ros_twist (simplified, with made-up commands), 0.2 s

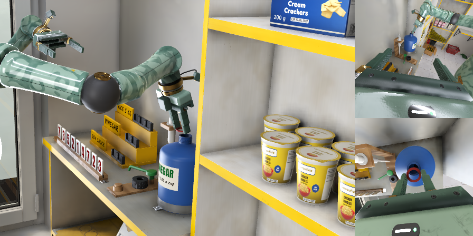R 581 -347 1071, 32 1 -95, 2 -100 0, 37. L 444 153 1219, 25 -93 -28, -97 -24 -5, 110. Base. Camera -298 -1544 1539, 56 78 -28, 82 -57 5

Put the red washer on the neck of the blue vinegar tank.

right_twist: {linear: {x: 0.045, y: 0.001, z: -0.047}, angular: {x: 0.00, y: 0.00, z: 0.00}}
right_gripper: {position: 0.033}
left_twist: {linear: {x: 0.000, y: 0.000, z: 0.000}, angular: {x: 0.00, y: 0.00, z: 0.00}}
left_gripper: {position: 0.110}
cmd_vel: {linear: {x: 0.000, y: 0.000}, angular: {z: 0.00}}
